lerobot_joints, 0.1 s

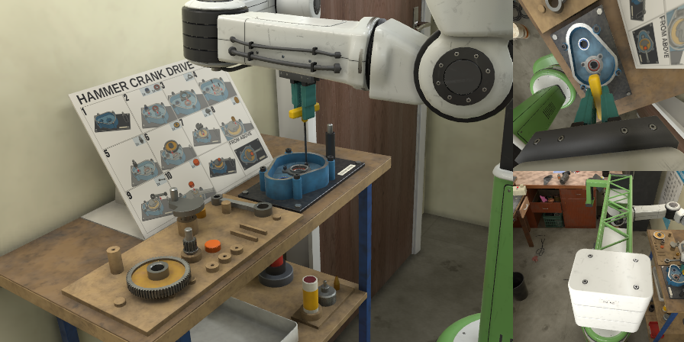R joints 74 94 91 85 -95 -89 29, 80 -462 1017, 0 0 -100, -13 -99 0, 15. Torso joints 414. Base. Camera 983 283 1376, -65 -65 -38, -68 73 -7
{"j1.pos": 74.0, "j2.pos": 94.5, "j3.pos": 91.3, "j4.pos": 84.5, "j5.pos": -94.6, "j6.pos": -89.0, "j7.pos": 28.9, "grip.pos": 16, "t1.pos": 413.6, "forward.pos": 0.0, "left.pos": 0.0, "turn_left.pos": 0.0}

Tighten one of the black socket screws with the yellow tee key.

{"j1.pos": 74.0, "j2.pos": 96.3, "j3.pos": 92.3, "j4.pos": 84.5, "j5.pos": -96.4, "j6.pos": -88.2, "j7.pos": 1.6, "grip.pos": 0, "t1.pos": 407.2, "forward.pos": 0.1, "left.pos": 0.0, "turn_left.pos": 0.0}
